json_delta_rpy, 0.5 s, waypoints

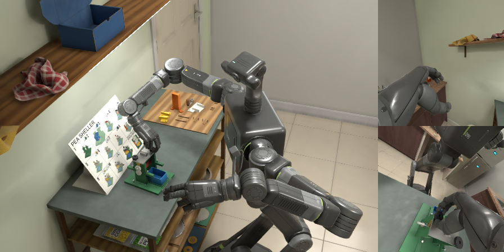R 384 -230 167, 0 0 -100, -74 67 0, 17, tips 15 32 124, 24 64 125, 6 63 125, -10 40 60, -21 40 55. L 334 420 508, 61 -45 -66, -80 -35 -50, 61, tips 15 -8 124, 24 -85 125, 6 -85 125, -10 -40 66, -21 -39 59. Base. Camera 406 1268 1382, -11 -80 -59, -99 16 -3

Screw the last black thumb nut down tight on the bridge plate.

{"right": {"position": {"x": -1.5, "y": -0.1, "z": -0.4}, "rotation": {"roll": 0.1, "pitch": 0.1, "yaw": -61.3}, "grip": 0.04, "thumb": {"thumb_x": 2.8, "thumb_y": 7.5, "thumb_z": -2.0}, "index": {"index_x": -1.0, "index_y": -2.9, "index_z": -1.0}, "middle": {"middle_x": 0.1, "middle_y": -1.2, "middle_z": -0.5}, "ring": {"ring_x": -0.4, "ring_y": 1.8, "ring_z": -3.6}, "little": {"little_x": -0.2, "little_y": 0.4, "little_z": -2.7}}, "left": {"position": {"x": -0.6, "y": -0.3, "z": 0.4}, "rotation": {"roll": -0.1, "pitch": 0.0, "yaw": 0.0}, "thumb": {"thumb_x": 0.0, "thumb_y": 0.2, "thumb_z": 0.0}, "index": {"index_x": 0.0, "index_y": -0.2, "index_z": 0.0}, "middle": {"middle_x": 0.0, "middle_y": -0.2, "middle_z": 0.0}, "ring": {"ring_x": 0.0, "ring_y": 0.0, "ring_z": 0.1}, "little": {"little_x": 0.2, "little_y": 0.0, "little_z": 0.0}}, "base": {"forward": -0.1, "left": 0.0, "turn_left": 0.0}}
